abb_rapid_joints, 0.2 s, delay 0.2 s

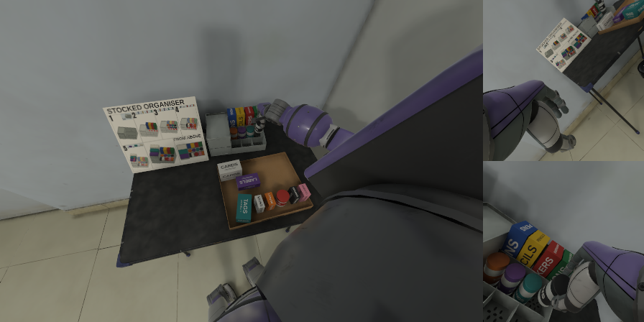R joints 23 50 -21 84 13 -46 53, 509 -457 894, 21 -11 -97, 87 -43 23, 23, tips 15 20 125, 15 72 125, 7 45 63, -10 42 56. L joints -32 20 52 104 90 -68 -86, 176 455 881, 27 3 -96, -81 54 -21, 40, tips 15 -19 124, 24 -74 125, 6 -75 125, -10 -40 66. Torso joints 532. Base. Head -35 55. Camera 72 -41 1416, 47 -33 -82, -57 -82 0
T_ROB_R: MoveAbsJ [22.8,49.8,-20.7,84.2,13.1,-46.1,52.7], vmax, fine, tool0;
T_ROB_R: g_MoveTo 23.0;
T_ROB_R: Set_thumb [14.8,20.0,124.7];
T_ROB_R: Set_index [14.8,71.6,125.3];
T_ROB_R: Set_middle [6.8,44.5,63.0];
T_ROB_R: Set_ring [-10.2,42.1,56.1];
T_ROB_L: MoveAbsJ [-32.2,20.1,51.8,104.1,89.8,-68.0,-85.6], vmax, fine, tool0;
T_ROB_L: g_MoveTo 40.2;
T_ROB_L: Set_thumb [15.3,-19.4,124.0];
T_ROB_L: Set_index [23.9,-74.4,125.0];
T_ROB_L: Set_middle [6.2,-74.9,125.0];
T_ROB_L: Set_ring [-10.0,-40.1,66.1];
Set_torso [531.7];
Set_base [0.0,0.0,0.0];
Set_head [-34.9,55.1];

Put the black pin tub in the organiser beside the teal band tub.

T_ROB_R: MoveAbsJ [23.0,48.7,-21.0,82.3,12.2,-44.7,52.6], vmax, fine, tool0;
T_ROB_R: g_MoveTo 8.1;
T_ROB_R: Set_thumb [16.1,29.2,122.8];
T_ROB_R: Set_index [16.0,62.7,124.0];
T_ROB_R: Set_middle [6.8,44.5,62.9];
T_ROB_R: Set_ring [-10.2,42.2,56.0];
T_ROB_L: g_MoveTo 40.1;
T_ROB_L: Set_thumb [15.2,-19.5,124.0];
T_ROB_L: Set_index [23.9,-74.3,124.9];
T_ROB_L: Set_middle [6.2,-75.2,125.0];
T_ROB_L: Set_ring [-10.0,-40.0,66.2];
Set_base [-0.2,0.0,0.0];
